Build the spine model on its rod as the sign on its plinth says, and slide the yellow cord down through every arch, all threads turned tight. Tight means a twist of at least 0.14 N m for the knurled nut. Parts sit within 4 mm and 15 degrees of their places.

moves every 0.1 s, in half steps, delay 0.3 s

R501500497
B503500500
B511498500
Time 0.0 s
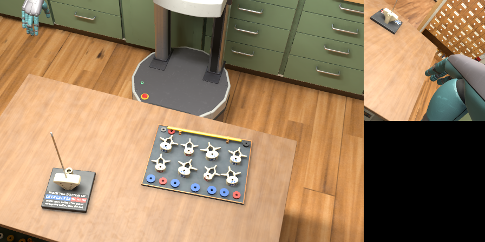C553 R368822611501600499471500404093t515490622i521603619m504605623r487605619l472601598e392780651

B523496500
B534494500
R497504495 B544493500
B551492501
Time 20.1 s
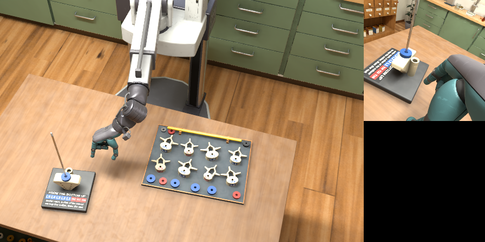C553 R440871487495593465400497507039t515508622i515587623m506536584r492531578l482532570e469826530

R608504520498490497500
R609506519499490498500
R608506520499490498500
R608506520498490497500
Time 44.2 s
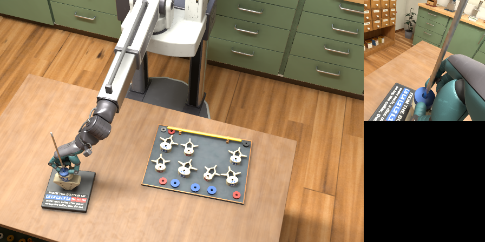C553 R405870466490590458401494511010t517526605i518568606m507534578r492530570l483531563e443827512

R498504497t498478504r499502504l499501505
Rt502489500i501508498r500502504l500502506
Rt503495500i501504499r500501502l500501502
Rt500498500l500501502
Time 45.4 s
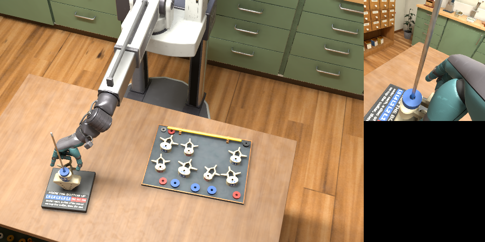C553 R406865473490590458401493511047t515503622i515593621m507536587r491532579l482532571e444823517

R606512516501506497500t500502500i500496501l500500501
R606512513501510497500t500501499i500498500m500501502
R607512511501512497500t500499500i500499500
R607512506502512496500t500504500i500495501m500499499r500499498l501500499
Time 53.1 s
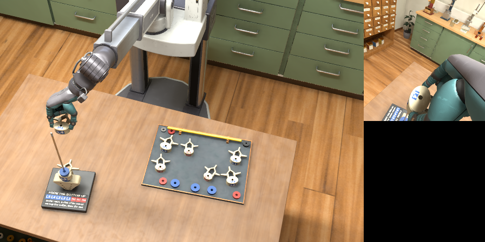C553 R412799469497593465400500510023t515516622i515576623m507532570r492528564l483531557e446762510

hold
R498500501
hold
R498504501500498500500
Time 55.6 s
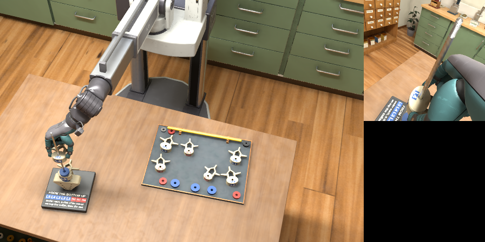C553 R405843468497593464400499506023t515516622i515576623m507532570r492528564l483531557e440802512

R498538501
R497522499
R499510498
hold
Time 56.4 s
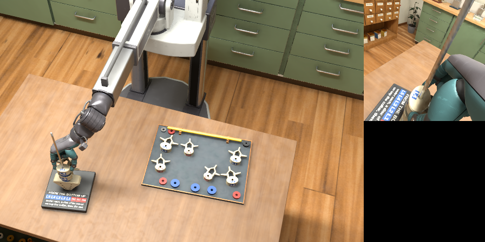C553 R405862468497593464400499506023t515516622i515576623m507532570r492528564l483531557e440818512

Rt500499500i500501500r499500500
R498500501t500499500r499500500
Rt500499500i500501500r500500499
Rt500499500r501500500
Rt500495500i500505500m500500501l500500501
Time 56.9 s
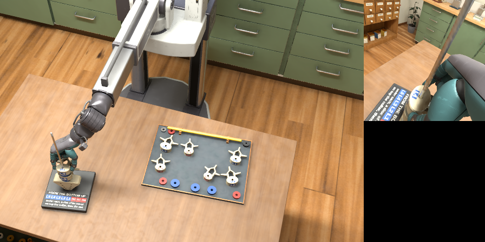C553 R405862468497593464400499506026t515515622i515578623m507532570r492528564l483531557e440818512

Rt500493500i500508500m500501508r500501506l500500502
Ri500507500m500501511l500500509
Rt500498500i500503500m500503512r499502510l500501507
R499500498t500501500m499503509r499502508l500501507
Rt500503500i500499500m499503506r499501503
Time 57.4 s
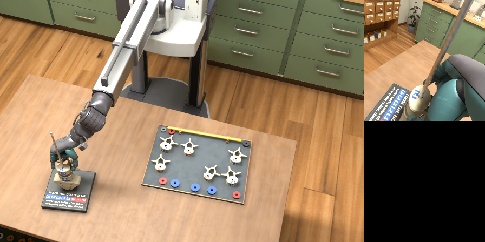C553 R405862468497593464400499506034t515509622i515584623m507533574r493529567l483531558e440818512

R500496500r499501503l500501506
R500490500m500501502r500501502
R500482509l500501502
R499474523m500500501l500501502
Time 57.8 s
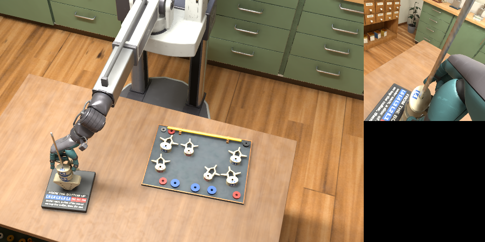C553 R405862468497593464400499506036t515509622i515585623m506536585r491530575l483532566e440818512

R509478541
R531490551
R560502544
R588512526l500500501
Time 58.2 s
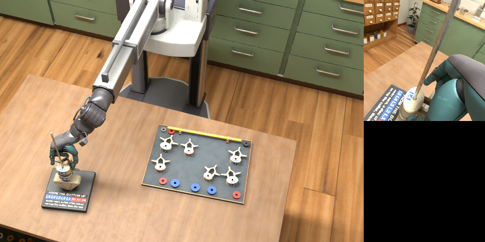C553 R405858471497593464400499506035t515510622i515585623m506536586r492531578l482532569e440815514

R605518507
R612522499
R612522494
R611520493
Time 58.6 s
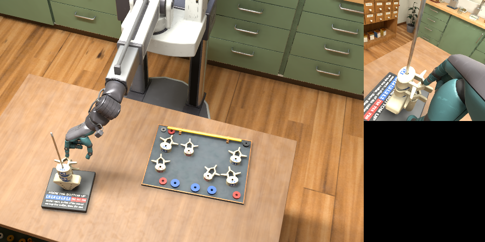C553 R420859479496593464400498506035t515510622i515585623m506536587r492532578l482532570e451815523

R610520491502502499500
R610520491
R610522491
R610522491501500497500
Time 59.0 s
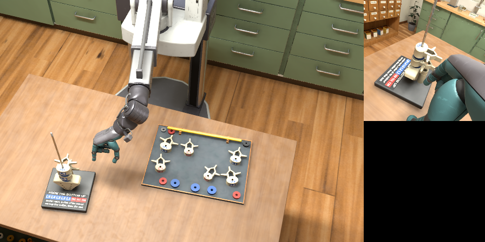C553 R443863477496593464400498506035t515510622i515585623m506536587r492532578l482532570e471818522

R610520488
R609522489501502497500
R607524490
R609526489502502496500
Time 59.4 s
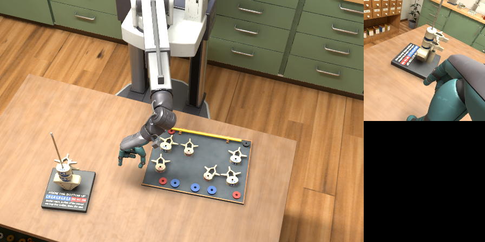C553 R467867475496593465400498508035t515510622i515585623m506536587r492532578l482532570e491822519

R609526489
R609528489
R607530490
R603534492
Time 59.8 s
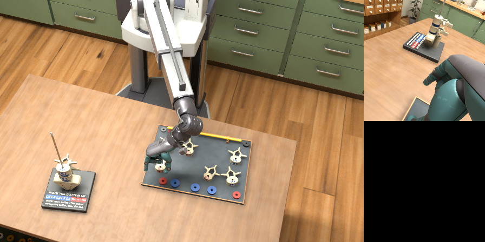C553 R490873473496594465400499509035t515510622i515585623m506536587r492532578l482532570e511826516

R595538492
R579538494
R560534496
R538528499
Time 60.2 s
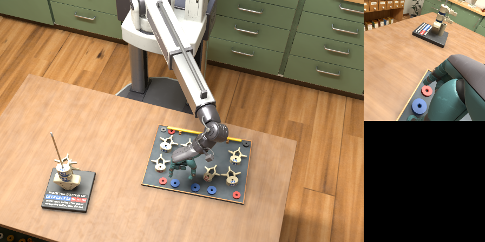C553 R513879471496594466400499509035t515510622i515585623m506536587r492532578l482532570e531831512

R520518498
R506508499
hold
hold
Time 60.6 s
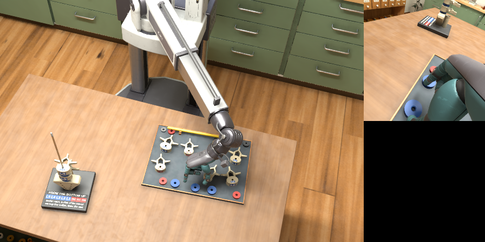C553 R525886470496594466400499509035t515510622i515585623m506536587r492532578l482532570e543838511

R496510498t500501500i500496500
R498522497t500505500i500492500
R498534497
R498536497i500494500
R496528498
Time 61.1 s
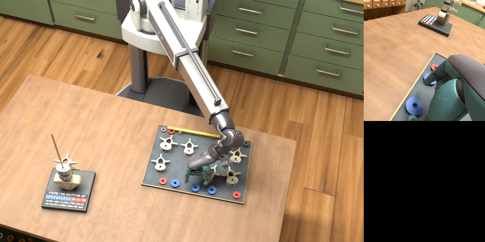C553 R525887470497594466400500509035t515510622i515584623m506536587r492532578l482532570e544839510

R497518499
Rt500501500
Rt500502500
hold
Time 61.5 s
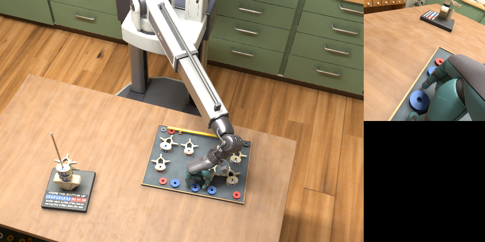C553 R525894469497594466400500509026t515515622i515576623m506536587r492532578l482532570e544845510

Rt499503500
Ri500497500
Rt500505499i500494500m500498496r500499496l501499497
Rt500506499l501499496
Rt500506499i500495500m501498496r500499496
Rt500506499i500495499m501498496r500499496l501499496
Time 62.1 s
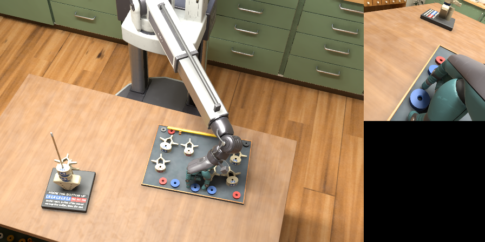C553 R525895469497594466400500509024t516517622i516575623m506536587r492532578l482532570e544846510

Ri500495499m500498496r500499496l501499496
R497496499m500499496r500499496l501500497
R497488499i500497500r500499496
R497474499t500504500m500500498
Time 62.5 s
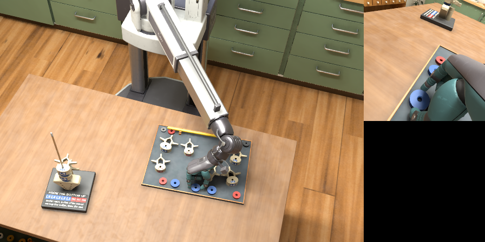C553 R525895469497594466400500509015t516522621i516569623m507534582r492530574l483531566e544846510

R490456499m500500498r500500497
R483440498t500505499i501495499
R469422499t500506499i501494499
R456410500500502500500m500500499
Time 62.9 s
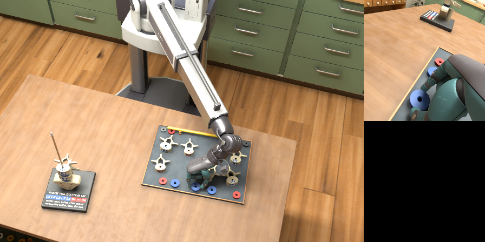C553 R525893469497594466400500509013t516523621i515569623m507533578r492529571l483531562e544844510

R442406499r500500498
R434410496r500500497l501500500
R429414496
R425418497
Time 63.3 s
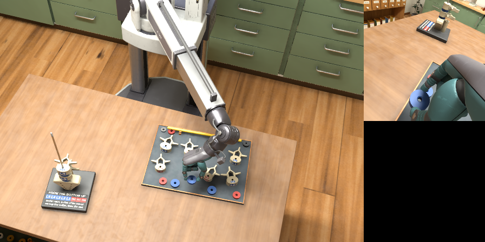C553 R519877469497594466400500510013t515523622i516568623m507533577r492530570l483531562e539830510

R420422497
R418424498
R416428497
R414430498
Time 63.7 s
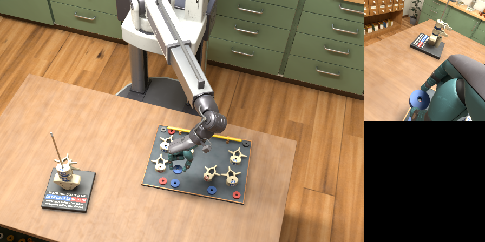C553 R505859469497594466400500510013t515523622i516568623m507533576r492530569l483531561e526814510

R413432496
R411432497
R408434497
R408436497
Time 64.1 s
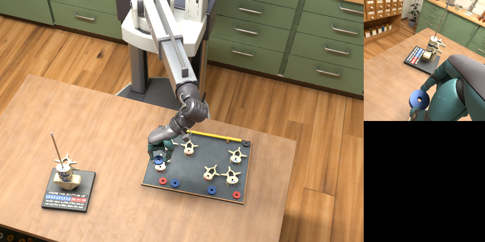C553 R488843469497594466400500510013t515523622i516568623m507533576r492530569l483531561e511801511

R408436497
R407438498
R404440497
R404442497
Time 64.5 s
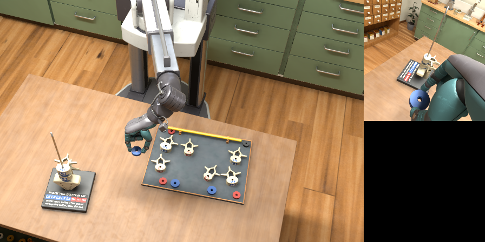C553 R469829468497594466400500510013t515523622i516568623m507533576r492530569l483531561e495789510

R404444497
R402446498
R400450497
R399454495
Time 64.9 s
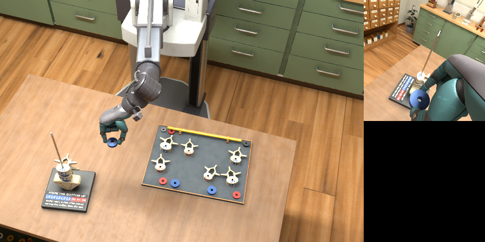C553 R450817468497594466400500509013t515523622i516568623m507533576r492530569l483531561e479778510

R397460496
R395466497
R405478499
R420490497
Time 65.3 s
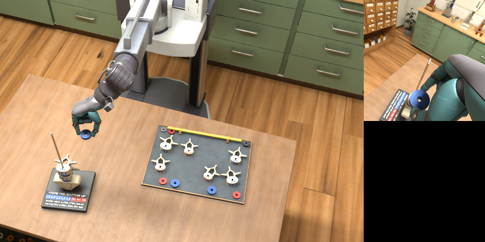C553 R430806468497594466400500509013t515523622i516568623m507533576r492530569l483531561e461769509

R439498498
R458502499
R479504500
hold
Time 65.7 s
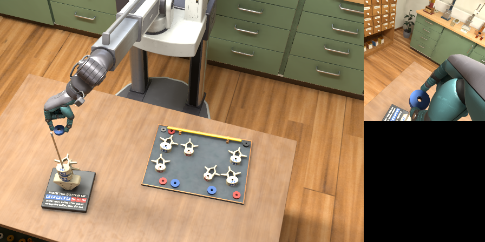C553 R410801467497594466400500509013t515523622i516568623m507533576r492530569l483531561e444764508

Rt501507499m500500499
hold
hold
hold
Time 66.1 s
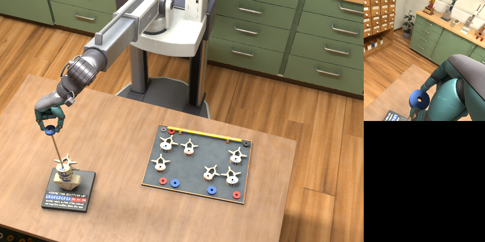C553 R405801467497594465400500510013t515523622i516568623m507533576r492530569l483531561e440765508

R497504499502500499500
R497510499503500498500
R497512499
R497510499
R497510499
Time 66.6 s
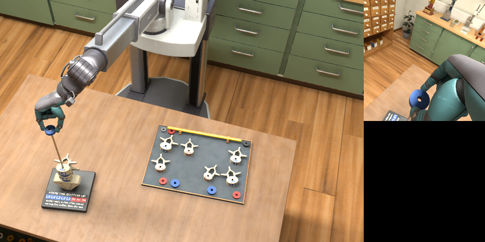C553 R405802467497594466400500510013t516523622i516569623m507533575r492530569l483531561e440765508

R498510501
R498512501
R498518501
R497528499
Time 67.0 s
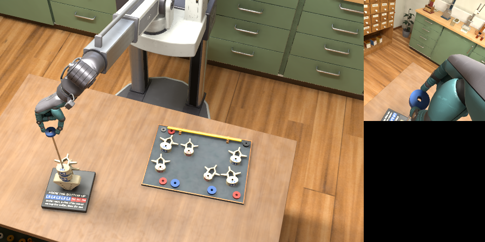C553 R405804467497594467400501510013t516523622i516569623m507533575r492530569l483531561e439766508

R499542498
R499558498
R498574501
R498592501
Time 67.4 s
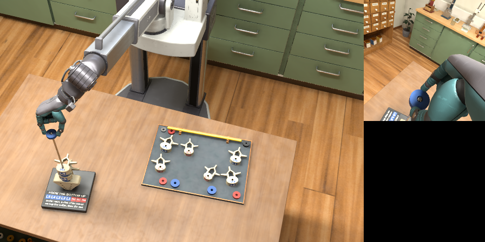C553 R405808468497594467400501510013t516523622i516569623m507533575r492530569l483531561e439770508

R497602499
R499608498
R498608501
R498598501
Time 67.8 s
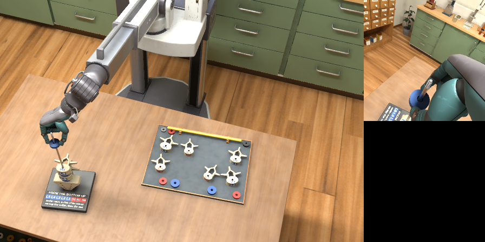C553 R405823468497594467400501510013t516523622i516569623m507533575r492530569l483531561e440783508

R498586501
R499568498
R499552498
R498532501
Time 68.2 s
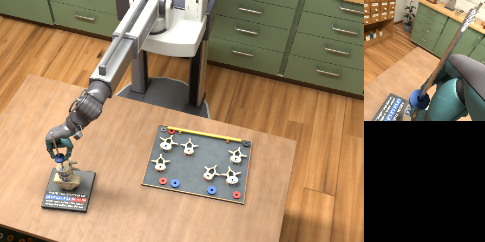C553 R405845467497594467400501510013t516523622i516569623m507533575r492530569l483531561e440802509

R498518501
hold
hold
hold
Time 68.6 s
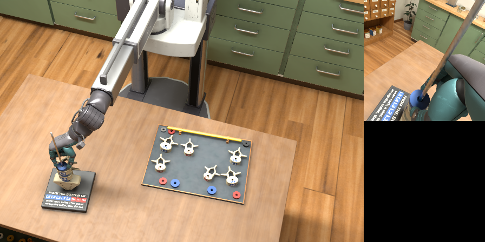C553 R405857467497594467400501510013t516523622i516569623m507533575r492530569l483531561e440812509

Rt500503499i500497500r500500499
Rt500501500i500501500r500500501l500500501
R498498501t500499500r499500500l499500500
R498496501r500500499l500500499
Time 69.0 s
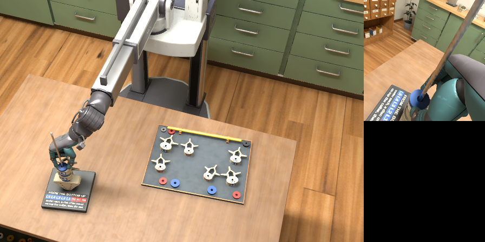C553 R405858467497594467400501510013t516523622i516569623m507533575r492530569l483531561e440813509

R498486505t500498500i500501500r500500499l501500500
R500478516l501500500
R505474536t500495500i500505500m500500501r500500501l500500501
R512480558t500492500i500509500m500501503r500501503l499501504
